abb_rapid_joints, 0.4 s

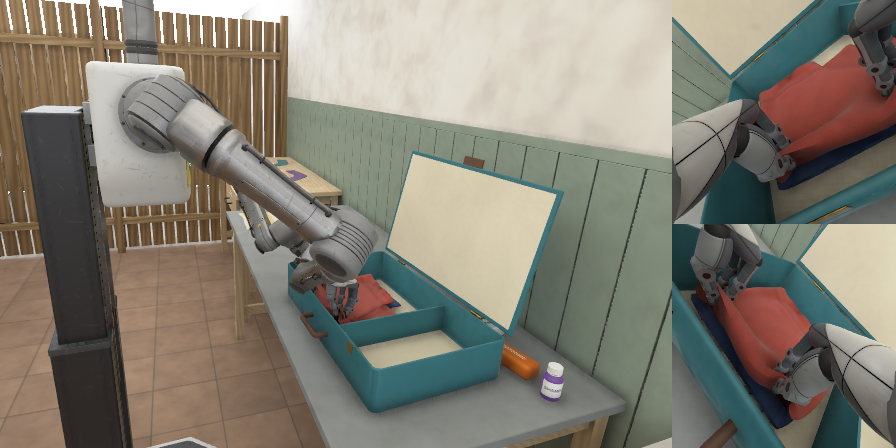R joints 49 32 -100 96 2 -52 93, 535 -22 54, 1 0 -100, 91 41 1, 3, tips 16 35 134, 25 54 136, 5 54 136, -11 50 130. L joints 40 43 -94 102 -1 -64 106, 534 153 52, 1 0 -100, -100 -3 -1, 2, tips 16 -34 134, 25 -52 135, 7 -53 136, -12 -53 133. Torso joints 909. Base. Camera 57 -1065 685, 38 87 -30, 92 -38 5
T_ROB_R: MoveAbsJ [49.2,32.4,-100.4,96.3,1.6,-51.9,92.5], vmax, fine, tool0;
T_ROB_R: g_MoveTo 3.3;
T_ROB_R: Set_thumb [15.9,34.7,134.4];
T_ROB_R: Set_index [25.4,54.1,135.7];
T_ROB_R: Set_middle [5.0,54.4,135.6];
T_ROB_R: Set_ring [-11.1,50.2,129.9];
T_ROB_L: MoveAbsJ [40.4,43.1,-93.5,102.2,-1.0,-64.2,105.6], vmax, fine, tool0;
T_ROB_L: g_MoveTo 2.1;
T_ROB_L: Set_thumb [15.8,-34.1,134.3];
T_ROB_L: Set_index [25.4,-51.8,135.0];
T_ROB_L: Set_middle [6.5,-53.1,136.3];
T_ROB_L: Set_ring [-11.8,-53.1,132.7];
Set_torso [908.8];
Set_base [0.0,0.0,0.0];

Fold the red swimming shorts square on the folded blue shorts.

T_ROB_R: MoveAbsJ [48.5,32.1,-100.5,95.7,1.7,-51.4,92.5], vmax, fine, tool0;
T_ROB_R: g_MoveTo 0.0;
T_ROB_R: Set_thumb [23.0,81.9,110.1];
T_ROB_R: Set_index [17.5,27.1,121.3];
T_ROB_R: Set_middle [5.6,39.3,126.9];
T_ROB_R: Set_ring [-10.7,46.7,128.1];
T_ROB_L: MoveAbsJ [40.0,42.9,-93.7,101.7,-0.6,-63.8,105.4], vmax, fine, tool0;
T_ROB_L: g_MoveTo 0.4;
T_ROB_L: Set_thumb [22.8,-82.0,109.3];
T_ROB_L: Set_index [16.6,-27.1,121.1];
T_ROB_L: Set_middle [5.0,-37.9,127.2];
T_ROB_L: Set_ring [-11.6,-50.9,131.7];
Set_base [0.0,0.1,0.0];
